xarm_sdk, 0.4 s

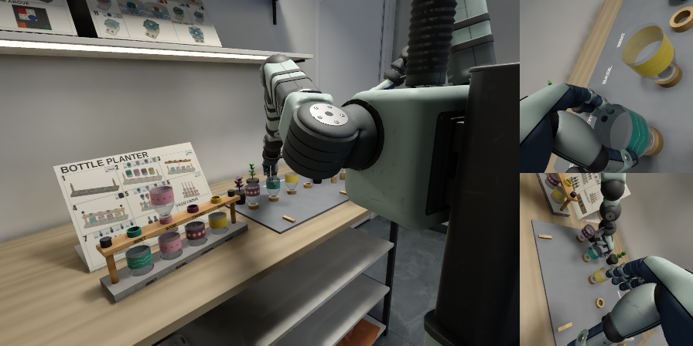R 388 -237 1132, 1 0 -100, 64 76 1, 81, tips 13 -10 103, 18 89 104, 3 90 105, -11 90 102. L 626 29 889, 0 0 -100, -97 24 0, 49, tips 13 -7 105, 20 -69 105, 5 -68 105, -8 -34 51. Base. Camera -284 471 1218, 88 -38 -28, -41 -91 -5
right.set_servo_cartesian([388.3, -236.9, 1132.4, 179.6, 0.2, 139.8])
right.set_gripper_position(850)
right.move_thumb(12.5, -10.4, 103.3)
right.move_index(17.7, 89.0, 104.3)
right.move_middle(3.3, 89.6, 105.3)
right.move_ring(-10.5, 89.9, 102.2)
left.set_servo_cartesian([625.6, 29.0, 889.2, -180.0, 0.2, -103.9])
left.set_gripper_position(517)
left.move_thumb(12.7, -6.7, 104.7)
left.move_index(19.9, -68.5, 105.4)
left.move_middle(5.3, -68.1, 105.3)
left.move_ring(-8.1, -33.5, 50.7)
base.move(0.0, 0.0, 0.0)

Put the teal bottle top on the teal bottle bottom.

right.set_servo_cartesian([388.5, -236.9, 1132.3, 179.6, 0.2, 139.8])
left.set_servo_cartesian([625.5, 29.0, 896.9, -180.0, 0.2, -103.5])
left.set_gripper_position(361)
left.move_thumb(13.5, -21.3, 103.6)
left.move_index(18.9, -61.5, 105.0)
left.move_middle(5.4, -62.0, 104.4)
left.move_ring(-8.1, -31.1, 52.5)
base.move(0.0, 0.1, 0.0)
